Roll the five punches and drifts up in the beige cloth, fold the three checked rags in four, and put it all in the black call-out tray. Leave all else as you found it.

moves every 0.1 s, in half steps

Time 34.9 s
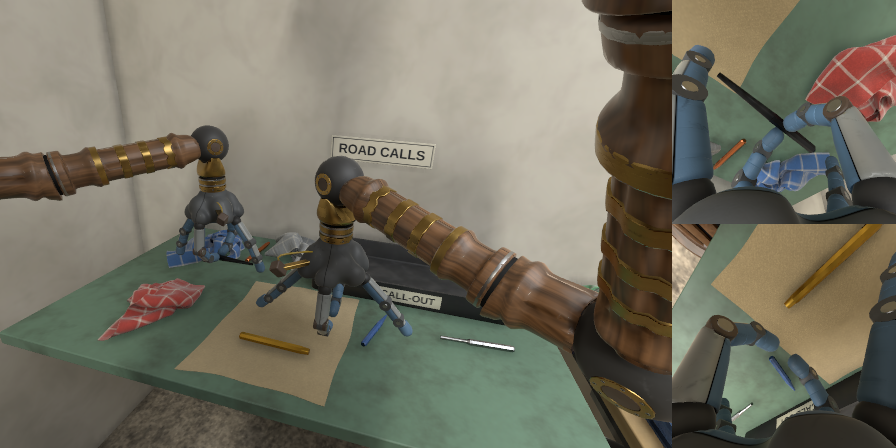C522 R503607382499600500523500597023t500478663i644500660m500521663r354500658e572554306 L430604435500600500470500404007t500513663i617500677m500486662r384500677e353542365

R566494500500498498500 L511494477
R564494500 L513496477
R564494500e537478486 L513498477
R566496500 L513498475
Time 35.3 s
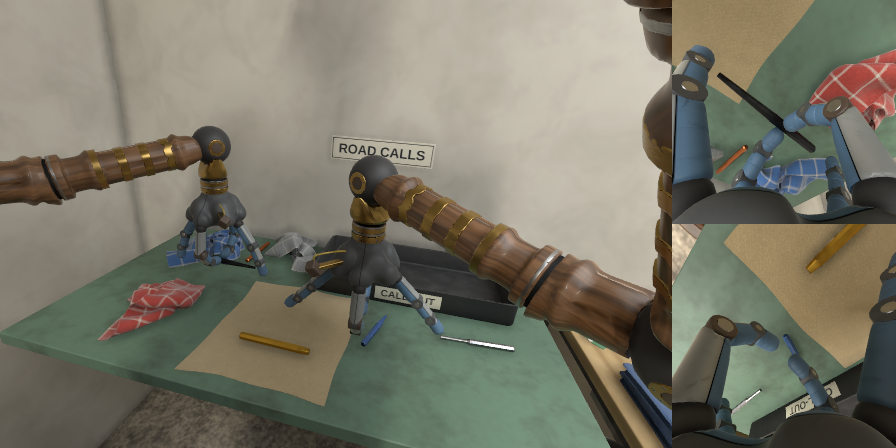C522 R518606382500600501522499598023t500478663i644500660m500521663r354500658e580550301 L433604430500600500470500404007t500513663i617500677m500486662r384500677e353544363

R566496500 L514496473
R566498502498498500500 L516496471
R564498504 L520498469
R566500504 L526500465500498500500e510508497
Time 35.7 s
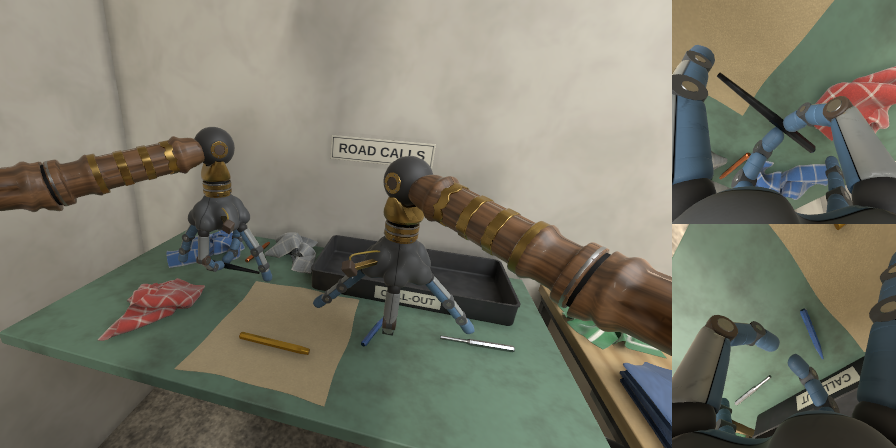C522 R532606383500600500521500598023t500478663i644500660m500521663r354500658e587546296 L437604424500600500471500404007t500513663i617500677m500486662r384500677e354546360

R566500504 L528500464
R564500506500498498500 L530498460
R564500506 L532498458
R564502506e525480489 L537500456498498500500
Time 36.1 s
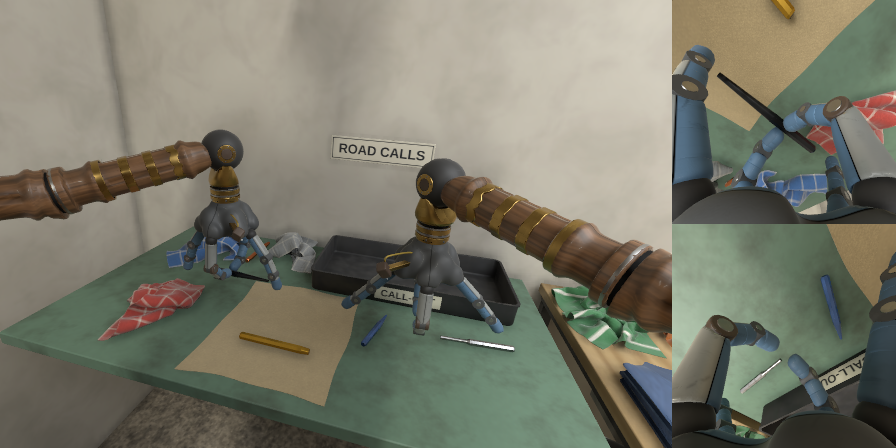C522 R547607384501600500520500598023t500478663i644500660m500521663r354500658e592543292 L444604415500600500472500404007t500513663i617500677m500486662r384500677e357549358

R564502506e525478489 L539502456
R564502508502498500500e521482491 L539502454500498500500
R564502508e519484491 L541502452
R562504507e518484495 L543502452
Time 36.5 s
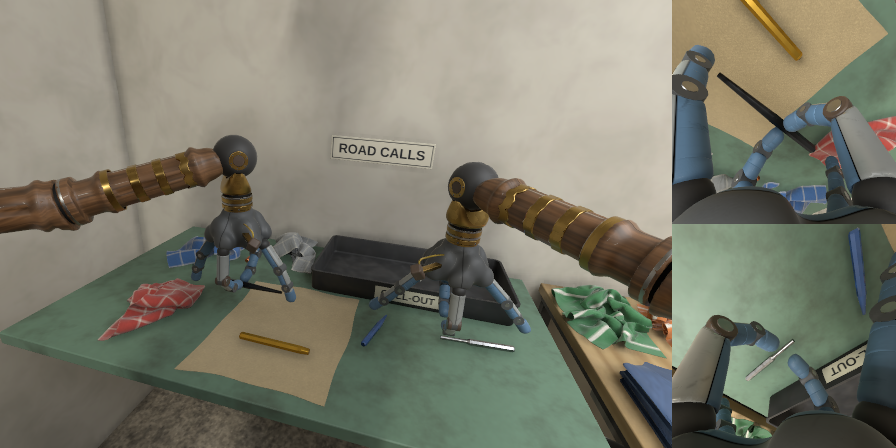C522 R561608387500600500519500598023t500478663i644500660m500521663r354500658e597538289 L453605405500600500473500404007t500513663i617500677m500486662r384500677e362552356

R562504507500498500500 L543500452500498500500e517500513
R562504507 L543502452e511490525
R560506507 L543506452e519498515
R556510507 L543510452500498498500e528512500
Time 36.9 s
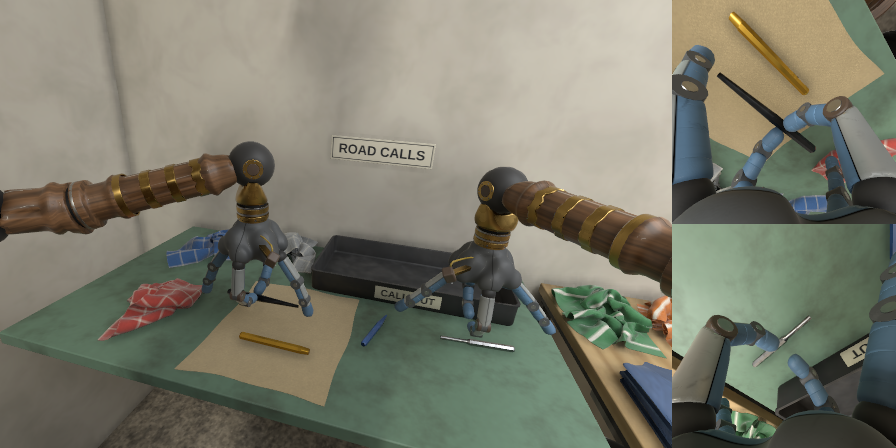C522 R575609388500600500518500598023t500478663i644500660m500521663r354500658e601535288 L463606395499600500474500403007t500513663i617500677m500486662r384500677e366552359

R552514507500498498500 L541516454e531516492
R544520504 L536528462
R534522502 L530540470
R518520501 L517538481
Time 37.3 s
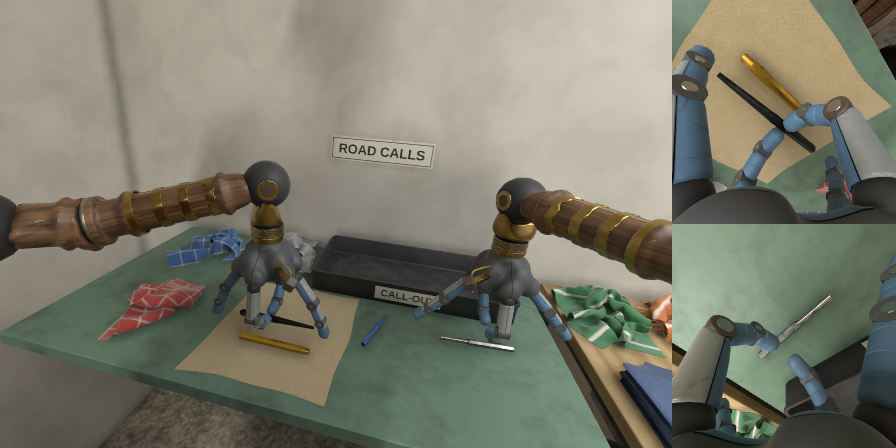C522 R584614390500600499517501599023t500478663i644500660m500521663r354500658e602533288 L471614387500600500475500403007t500513663i617500677m500486662r384500677e372556356

R506514500 L507528490
R498506500 L500514496
R496500498
hold
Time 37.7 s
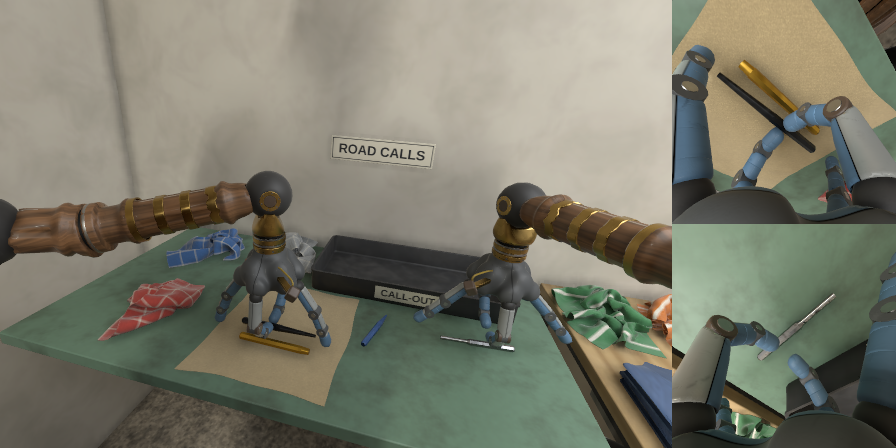C522 R585616390501600500517500599023t500478663i644500660m500521663r354500658e602534288 L471617387500600500475500403007t500513663i617500677m500486662r384500677e372557355

hold
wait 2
R496498500
R494496500
hold
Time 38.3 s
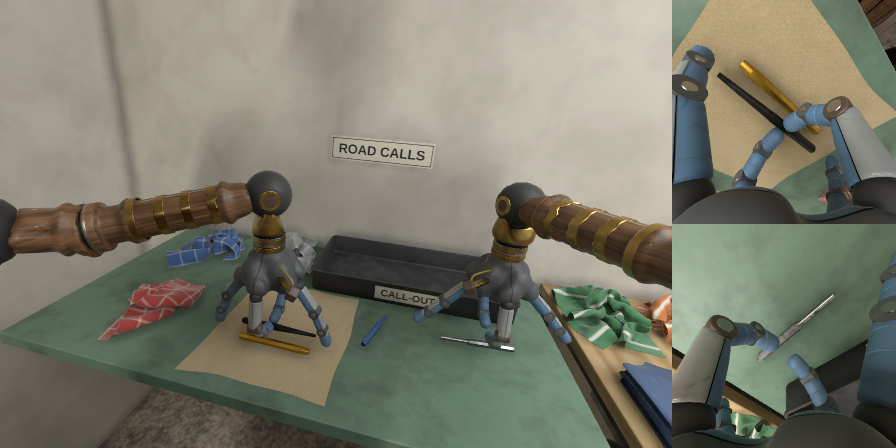C522 R584616390501600500517500599023t500478663i644500660m500521663r354500658e602534288 L471617387500600500475500403007t500513663i617500677m500486662r384500677e372557355

hold
R498498500
hold
R498500498
R498504498 L496500500
R498508498 L496502500
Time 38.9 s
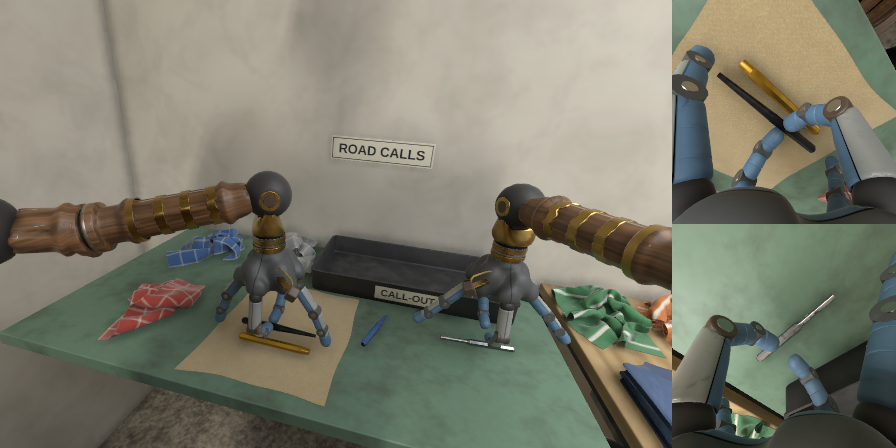C522 R584617390501600500517500599023t500478663i644500660m500521663r354500658e601534288 L471617387500600500475500403007t500513663i617500677m500486662r384500677e372557355

R498512498502500500500 L498506498
R498516496 L498508498
R500518496 L496506498
R500518496 L496506498
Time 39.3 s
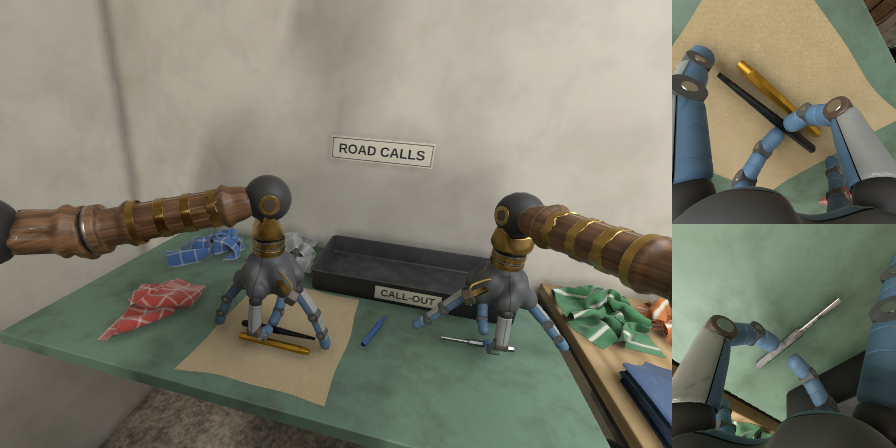C522 R584621390500600500517500599023t500478663i644500660m500521663r354500658e600536287 L471619387500600500475500403007t500513663i617500677m500486662r384500677e372557355

R500518498 L498508500
R498514498 L498506500
R498510498 L498504498
R498506498 L498502498
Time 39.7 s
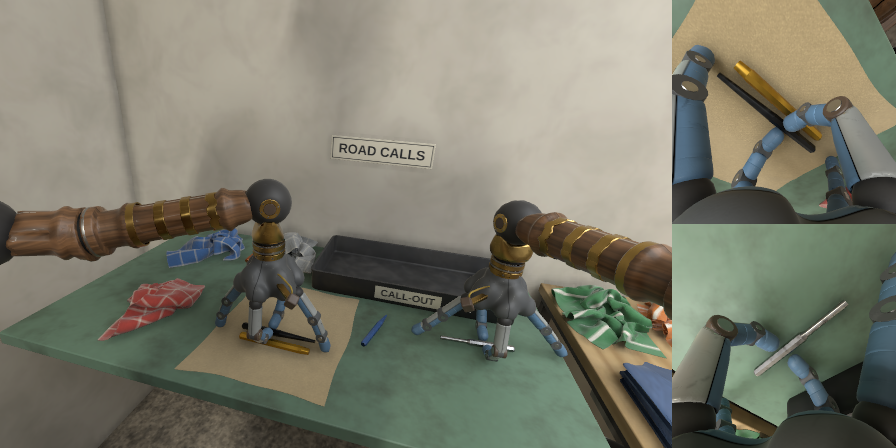C522 R584624389500600500517500599023t500478663i644500660m500521663r354500658e599537287 L471620387500600500475500403007t500513663i617500677m500486662r384500677e372557354

L498500500500498500500
R498498498
L496498498500500500500
hold
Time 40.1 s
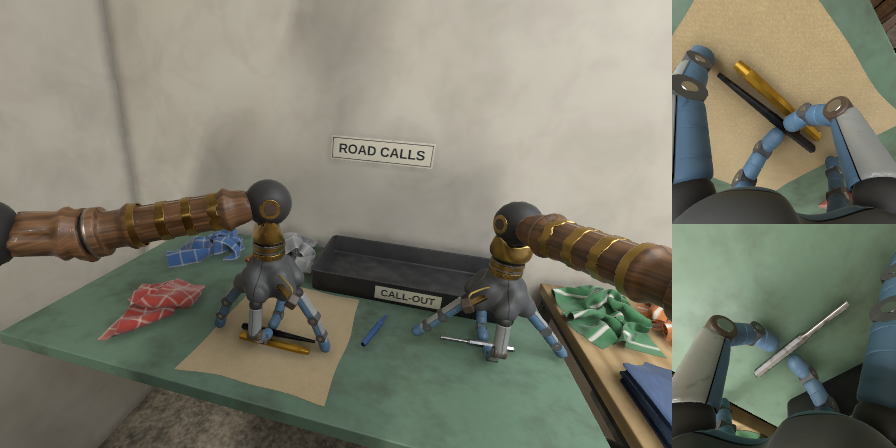C522 R585624389500600500517500599023t500478663i644500660m500521663r354500658e599537287 L471620387500600500475500403007t500513663i617500677m500486662r384500677e372557354

R498498498500500502500 Lt500498499i499500500m500503498
Lt500499500i499500500m500501500
Lt500501500i501500500m500499500
Lt500502500i501500500m500498500
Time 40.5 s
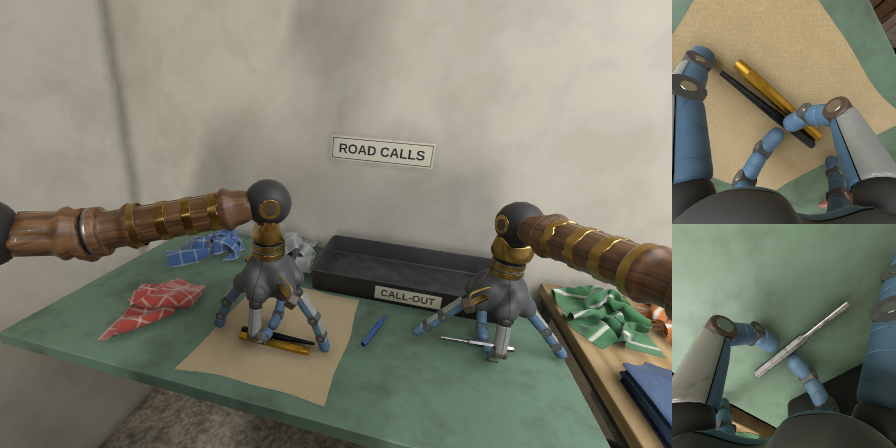C522 R584624389499600500517500599023t500478663i644500660m500521663r354500658e599537287 L471620387500600500475500403008t500513663i617500677m500486662r384500677e372557354

Lt500506500i509500496m500495500r491500496
Lt500507500i516500491m500494500r483500491
Li521500487m500495501r482500489
Li519500487r485500490
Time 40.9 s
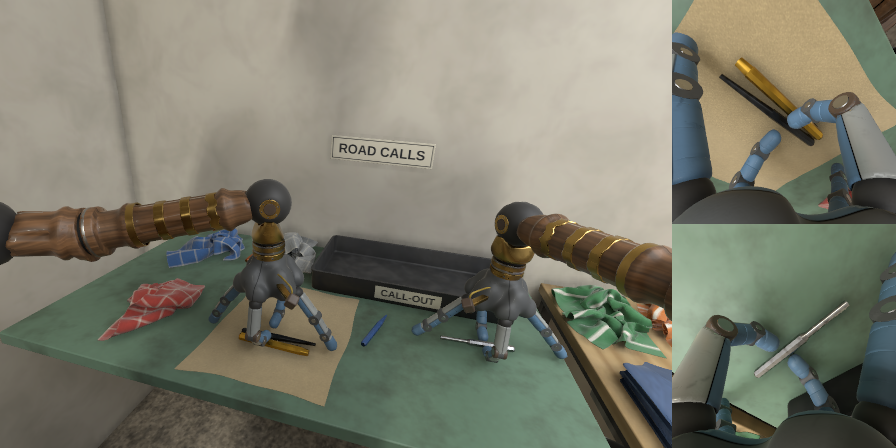C522 R584624389499600500517500599023t500478663i644500660m500521663r354500658e599537287 L471620387500600500475500403020t500520663i634500667m500480662r369500669e372557354

Lr487500490
Li508500493r488500491
hold
Li503500497r495500496
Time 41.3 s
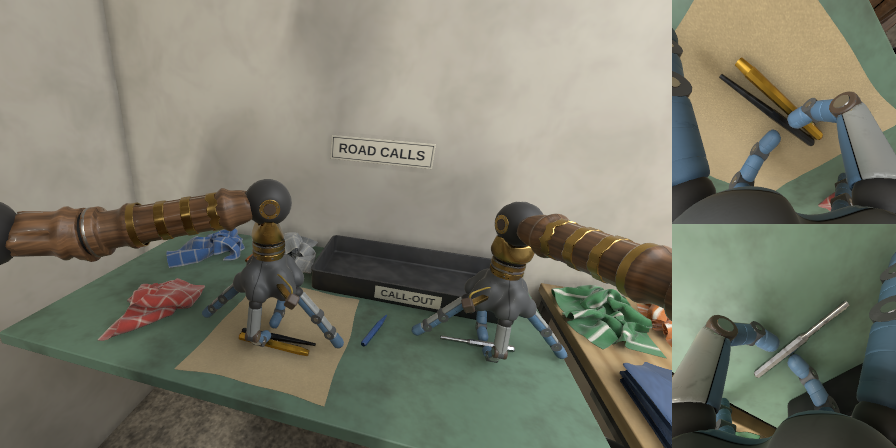C522 R584624389499600500517500599023t500478663i644500660m500521663r354500658e599537287 L471620387500600500475500403021t500521663i644500659m500479663r355500659e372557354

Li502500498
hold
hold
R498500500
hold
R498500498
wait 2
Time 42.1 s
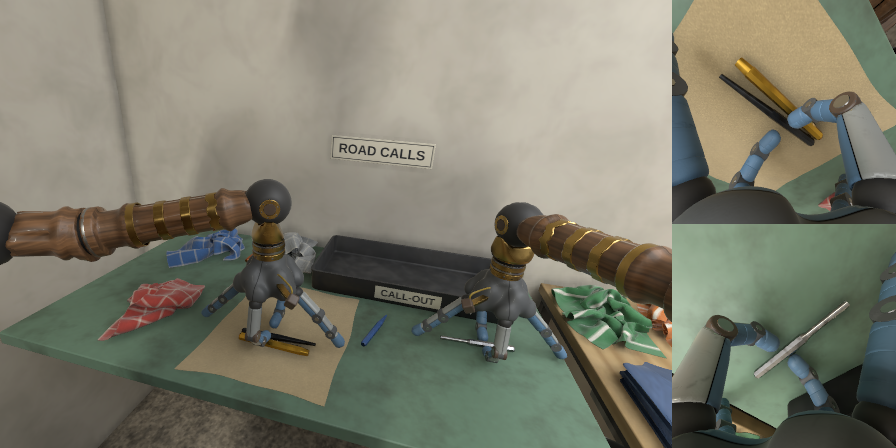C522 R585625389499600500517500599023t500479663i644500660m500521663r354500658e599537287 L471620387500600500475500403021t500521663i646500658m500479663r354500658e372557354

Rt500502500i502500498m500498500
Rt500505500m500495500
hold
R498500500t500505500i503500497m500495500
Rt500505500m500495500
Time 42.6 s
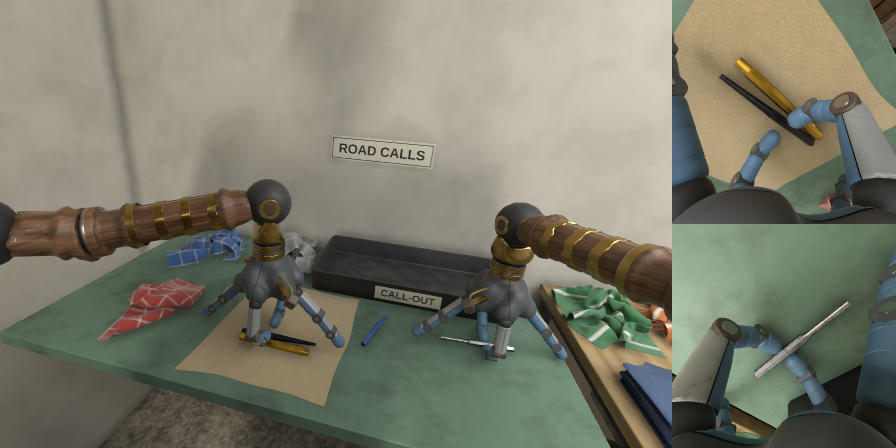C522 R585625389499600500517500599013t500484662i642500661m500517662r354500658e599537287 L471620387500600500475500403021t500521663i646500658m500479663r354500658e372557354

R496500498
Rt500499500m500499500
Rt500501498i502500498m500497497r503500503
Rt500502497i497500502m500494495r507500506
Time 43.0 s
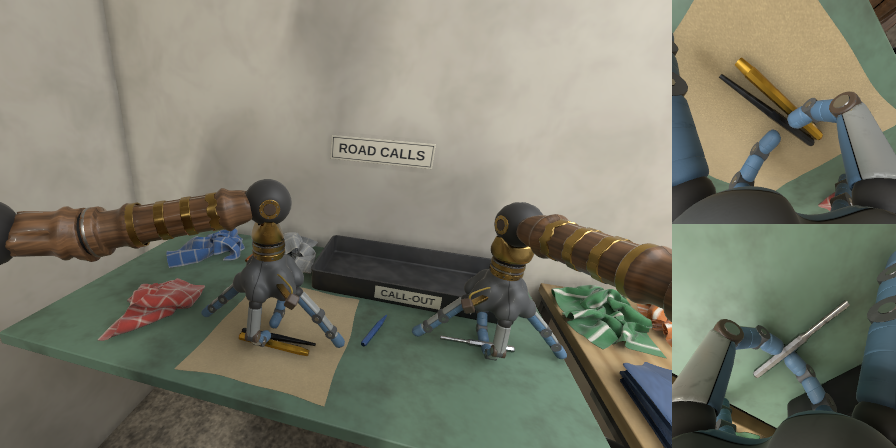C522 R584625389499600500517500599010t500485663i642500661m500515663r354500658e599537287 L471620387500600500475500403021t500521663i646500658m500479663r354500658e372557354

Ri494500505m500495496
Rt500503498i493500505r508500506
Ri493500505r508500506
Ri493500505
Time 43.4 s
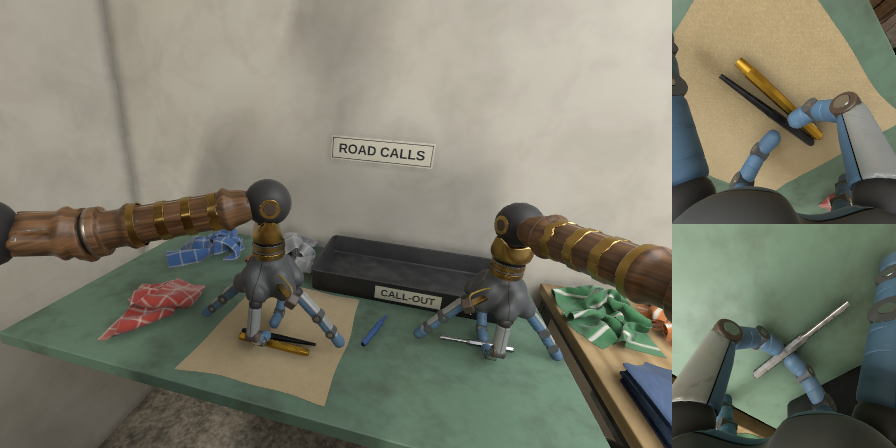C522 R584625389499600500517500599009t500485662i637500665m500514662r360500663e599537287 L471620387500600500475500403021t500521663i646500658m500479663r354500658e372557354

Ri492500506r508500506
L498490500
L498478500
Rr508500506 L496464500500502500500
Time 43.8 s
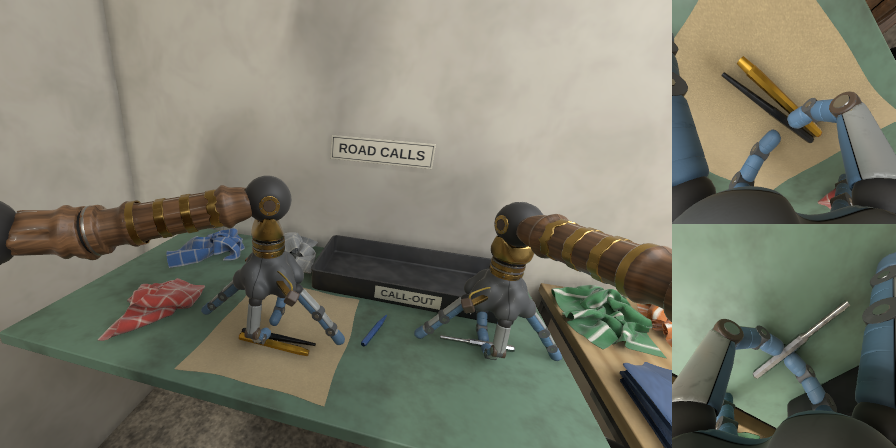C522 R584625389499600500517500599009t500486662i636500666m500514662r362500664e599537287 L471618387500600500475500403021t500521663i646500658m500479663r354500658e372557354

L494454502500504500500
L489452513500508500500
L481458525498514500500e488476533
L476466535498514500500
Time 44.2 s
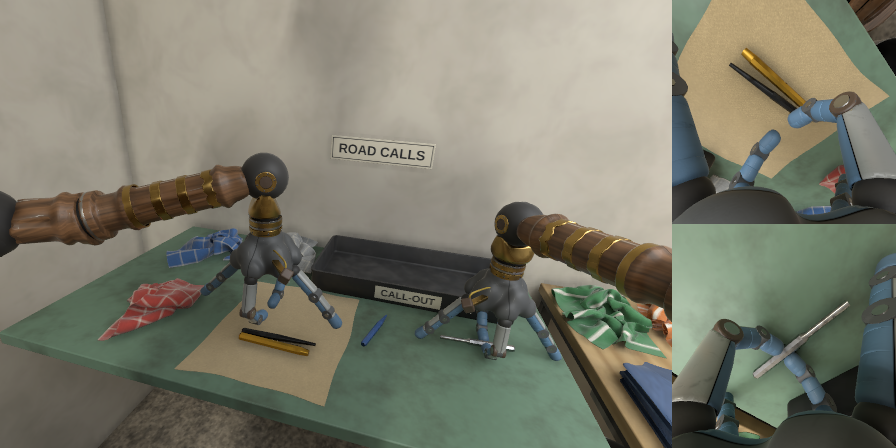C522 R584624389499600500517500599009t500486662i635500667m500514662r362500665e599537287 L469609389500600500470500404021t500521663i646500658m500479663r354500658e370554359

L474470537500512500500
L474472539500512500500
L474472537500510500500e478464539
L478478531500506500500e475460545
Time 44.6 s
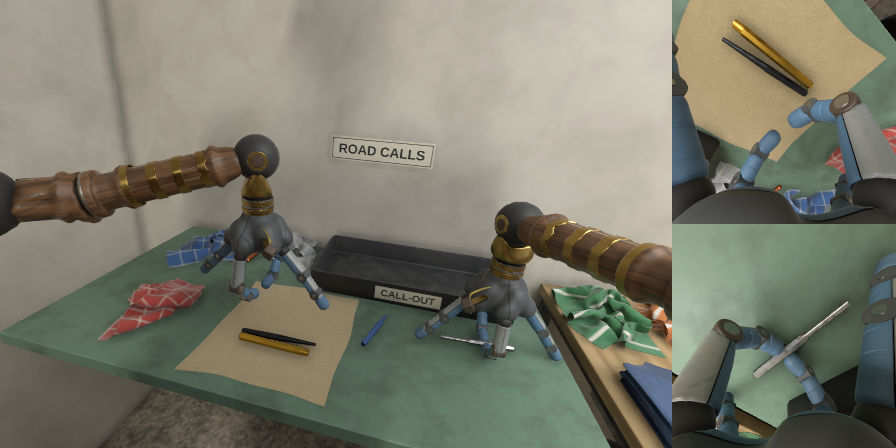C522 R584624389499600500517500599009t500486662i635500667m500514662r363500665e599537287 L463602399500600500461500408021t500521663i646500658m500479663r354500658e366548366

L485484521500504500500e482466535
L491492510e493482520
L496496502500502500500
hold
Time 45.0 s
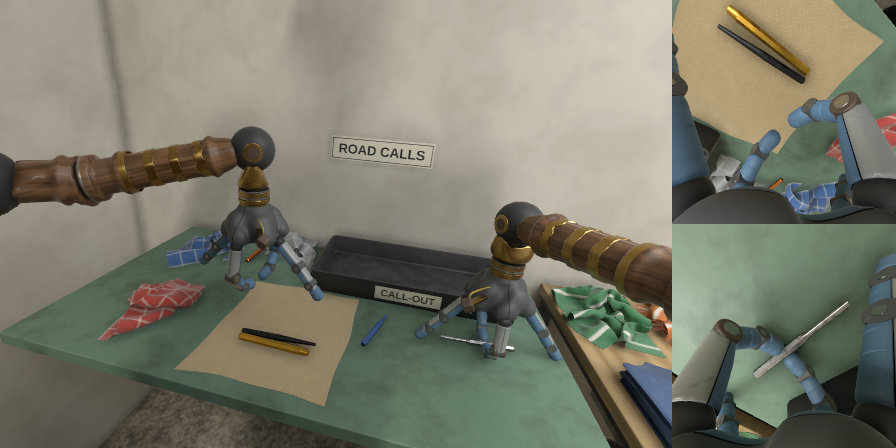C522 R584624389499600500517500599009t500486662i635500667m500514662r363500665e599537287 L461600402500600500458500409021t500521663i646500658m500479663r354500658e363543370

hold
Rm501496498r508500506
Lt500509507i496500503m500491507r504500503
Lt500531516i485500511m500467517r515500511
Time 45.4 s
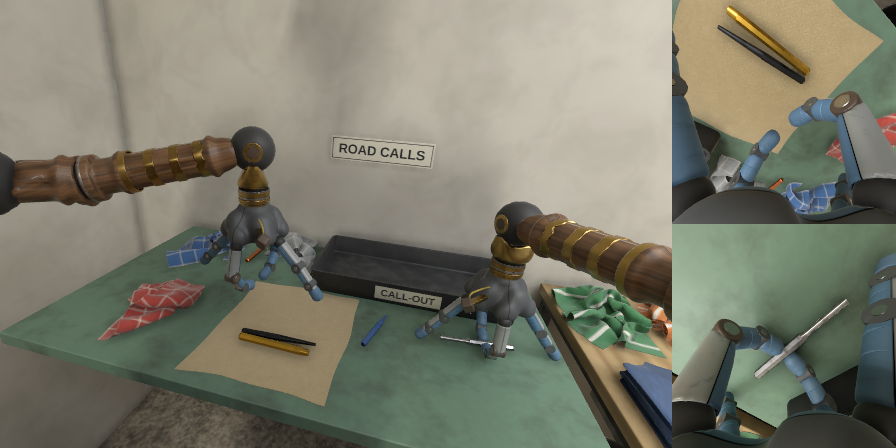C522 R584624389499600500517500599009t500486662i635500667m500515662r363500666e599537287 L461600402500600500458500409030t500525666i643500659m500475667r357500660e363543370

Lt500560520i473500517m500440519r527500517
Lt500574510i470500517m500424509r530500516
Lt500558500i477500511r523500511
Lt500533495i487500506m500464495
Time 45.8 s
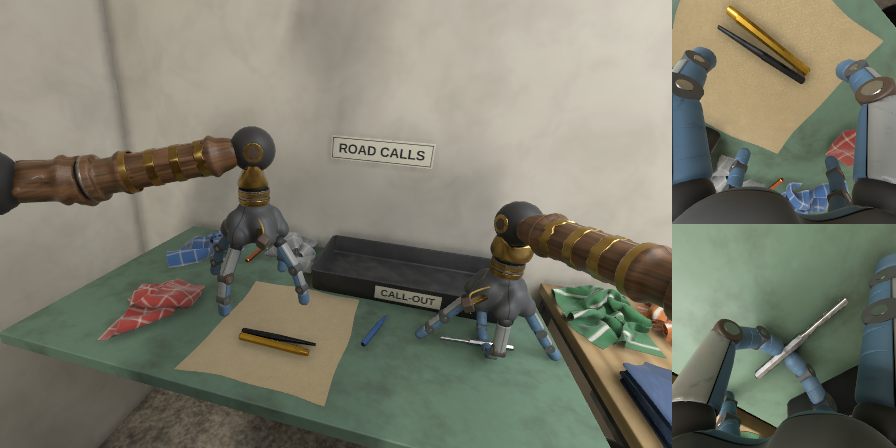C522 R584624389500600500517500599009t500486662i635500667m501515662r364500666e599537287 L461600402500600500458500409183t500603681i613500677m500400681r388500677e363543370

hold
Rm499495497
hold
Lt500495500i498500500m500502500r503500500
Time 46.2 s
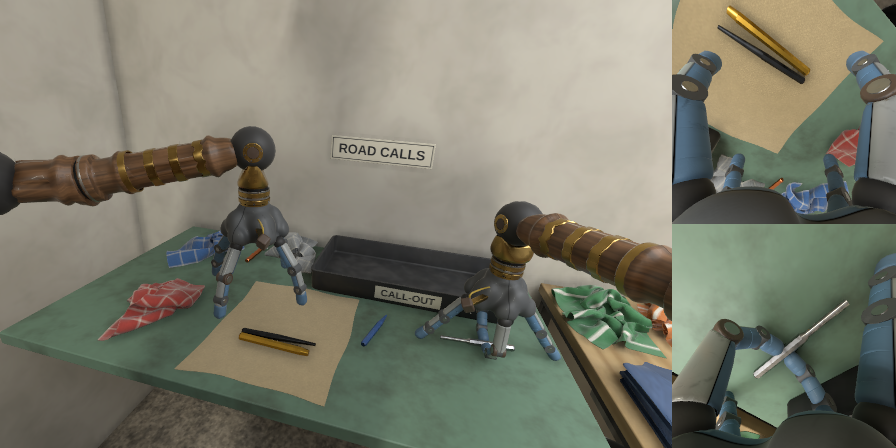C522 R584624389500600500517500599009t500486662i635500667m500515662r364500666e599537287 L461600402500600500458500409195t500610679i610500679m500391679r390500678e363543370

L496498506t500487500i492500500m500508500r509500500
L491496514500502500500i488500500m500512500r513500500
L487494525500506500500t500491500i489500500m500511500r512500500
L482492535500508500500t500495500i489500500m500511500r512500500
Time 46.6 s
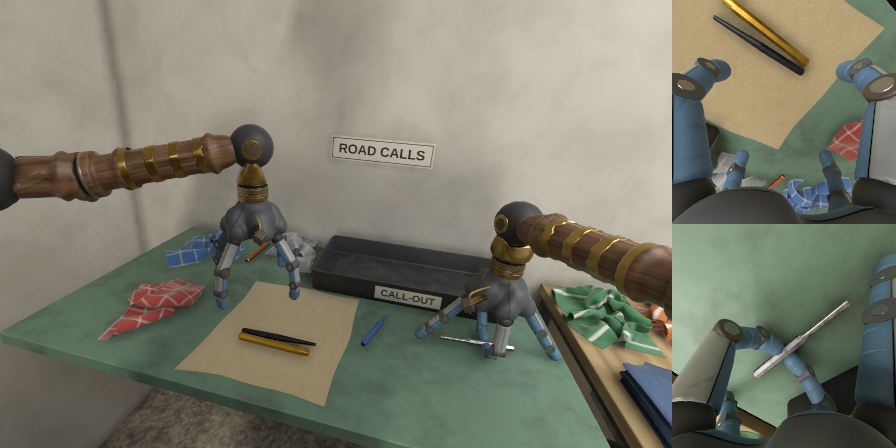C522 R584624389500600500517500599009t500486662i635500667m500514662r364500666e599537287 L459599406500600500456500410173t500596679i597500679m500403679r404500679e362542372

L480490539500508500500t500495500i489500500m500511500r512500500
L480490537500508500500t500496500i489500500m500511500r512500500
L480490537500510500500t500494500i489500500m500511500r512500500
L482490537502510498500t500493500i489500500m500511500r512500500
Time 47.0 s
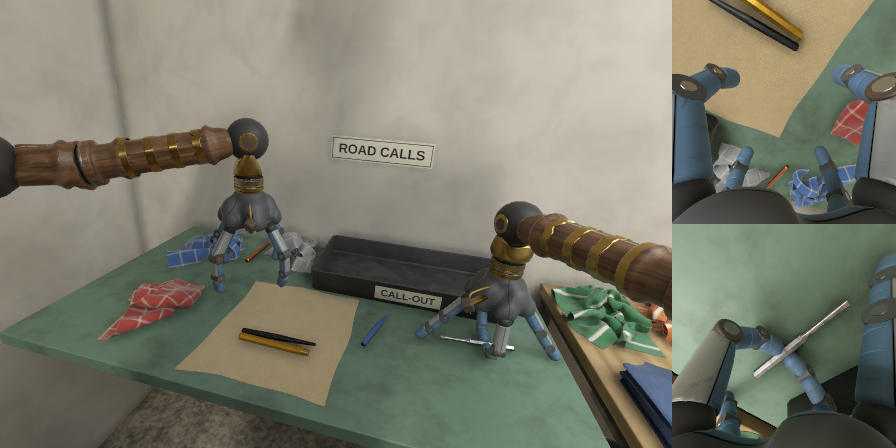C522 R584624389500600500517500599009t500486662i635500667m500514662r364500666e599537287 L456598414500600499450499413156t500591679i585500679m500415679r417500679e360538375

L482490539502508500500t500492500i489500500m500511500r512500500
L480492539500508500500t500492500i489500500m500511500r512500500
L482492537500510500500t500491500i489500500m500512500r512500500
L480492537500510500500t500491500i488500500m500512500r512500500e491474520
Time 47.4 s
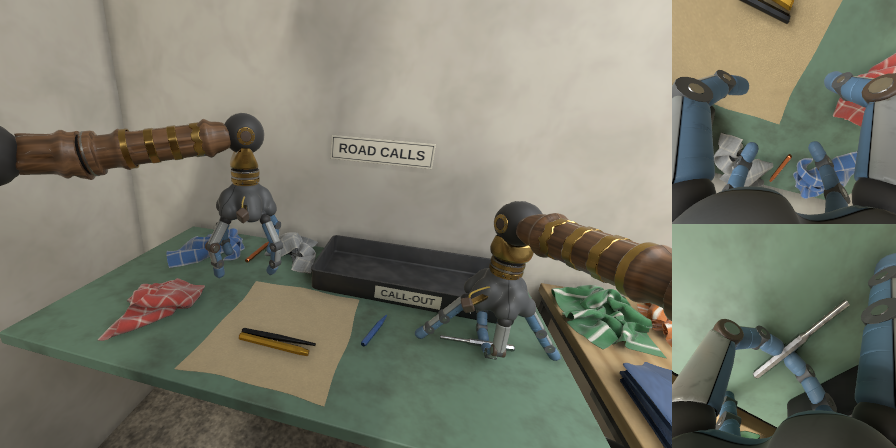C522 R584624389500600500517500599009t500486662i635500667m500514662r364500666e599537287 L451596423500600500443499418130t500579679i571500679m500430679r432500679e358534378

L480490537500510500500t500491500i488500500m500512500r512500500
L480492539502510500500t500491500i488500500m500512500r512500500
L482492539502510498500t500489500i488500500m500512500r512500500
L484492539500510500500t500488500i487500500m500512500r512500500
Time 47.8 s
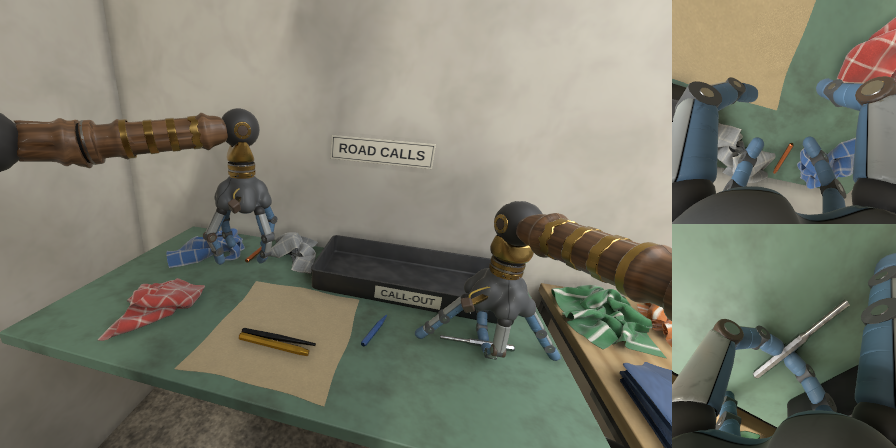C522 R584624389500600500517500599009t500486662i635500667m500514662r364500666e599537287 L447594432500600500437500423104t500567679i557500679m500443679r446500679e356529381

L484492539500510500500t500488500i487500500m500513500r512500500
L484494539500512500500t500488500i487500500m500513500r512500500
L484494539502514500500t500487500i487500500m500513500r512500500
L486494539502514500500t500487500i487500500m500513500r512500500
